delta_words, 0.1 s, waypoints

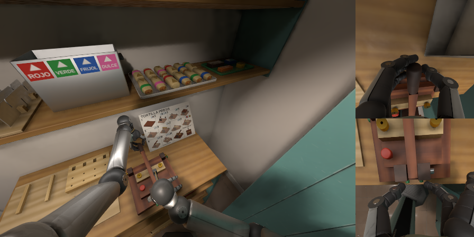R -86 667 201, -15 95 27, 87 0 50, 39, tips 0 -30 145, 23 102 129, 0 28 147, -23 102 129. L -273 712 517, 21 98 -3, 86 -17 48, 27, tips 0 22 144, 23 -2 144, 0 -22 147, -23 -23 146. Base. Head 0 41. Camera 811, 0 66 75, 100 0 0

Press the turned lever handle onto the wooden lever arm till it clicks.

R right 61 up 31 away 45 tipaway 4 cw 4 tipleft 1 open 1t500500500i500499502m500500500r500500500 L right 0 tipaway 0 close 1t500500500i500499500m500500500r500500500 B500500500 E499500
